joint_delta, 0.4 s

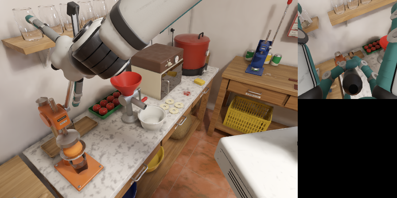R joints -75 14 114 -101 41 -79, 382 575 1429, 80 48 -36, -9 -50 -86, 155, tips 0 -118 127, 112 -36 129, 12 17 147, -69 95 129, 14 4 121. Torso joints 938. Camera -75 423 1607, 80 -12 -59, -16 -99 -1

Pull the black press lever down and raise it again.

R455491643396573678501t500500500i500499500m500500500r500500500l496501506
